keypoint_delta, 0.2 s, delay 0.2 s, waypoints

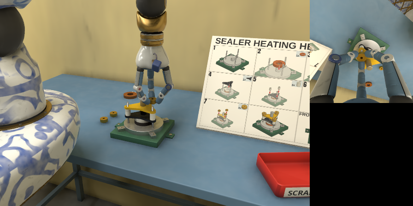R -7 279 689, 1 100 -1, -92 1 39, 20, tips 0 -17 147, 16 9 146, -16 9 146. Base. Camera 404, 0 39 92, 100 0 0

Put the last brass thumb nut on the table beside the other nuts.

R500477500487501506513501496t500509496i490495495m510493494 B500500500
